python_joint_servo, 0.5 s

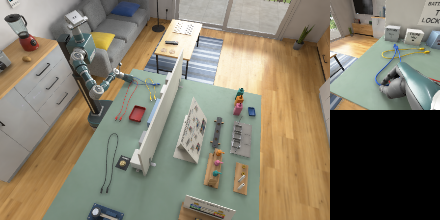R joints 59 46 -97 125 8 -60 123, 448 11 865, 10 54 -84, 98 -17 0, 0, tips 16 37 125, 17 52 126, 6 45 63, -10 43 56, -22 42 51. Torso joints 719. Base. Camera 979 -1403 2289, -8 59 -80, 99 12 -1
arm.servo_j([1.027, 0.800, -1.689, 2.187, 0.136, -1.046, 2.139])
arm.gripper.move(0.000)
arm.move_thumb(0.016, 0.037, 0.125)
arm.move_index(0.017, 0.052, 0.126)
arm.move_middle(0.006, 0.045, 0.063)
arm.move_ring(-0.010, 0.043, 0.056)
arm.move_little(-0.022, 0.042, 0.051)
torso.move(0.719)
base.move(0.000, 0.000, 0.000)

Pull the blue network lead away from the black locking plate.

arm.servo_j([1.024, 0.799, -1.691, 2.183, 0.134, -1.046, 2.139])
arm.gripper.move(0.016)
arm.move_thumb(0.015, 0.024, 0.125)
arm.move_index(0.015, 0.068, 0.124)
arm.move_middle(0.006, 0.042, 0.073)
arm.move_ring(-0.010, 0.040, 0.065)
arm.move_little(-0.021, 0.040, 0.058)
